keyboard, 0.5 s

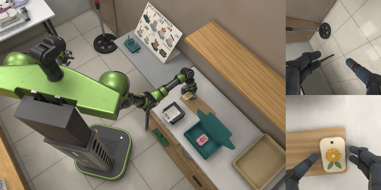R 354 1446 717, 0 100 0, -64 0 77, 66, tips 0 -42 146, 12 41 147, -12 41 147. L -607 1465 1074, 7 80 60, -9 60 -79, 53, tips 0 36 145, 12 -34 147, -12 -34 147. Base. Camera 2271, 1 90 44, 100 -1 0

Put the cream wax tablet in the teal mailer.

R> x18 thumb 0 9 0 index 0 -10 0 middle 0 -10 0
